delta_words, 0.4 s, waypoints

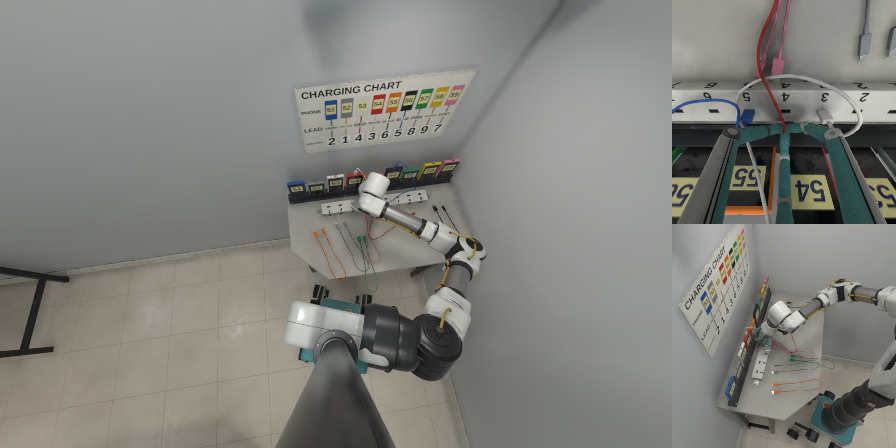R 121 1031 539, -5 93 36, -93 -18 33, 0, tips 0 -6 201, 5 4 200, -2 2 200. Base. Camera 1081, 0 93 36, 100 0 0

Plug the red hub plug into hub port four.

R up 32 away 1 tipaway 0 open 27t500521491i475485488m522486489 B500500500
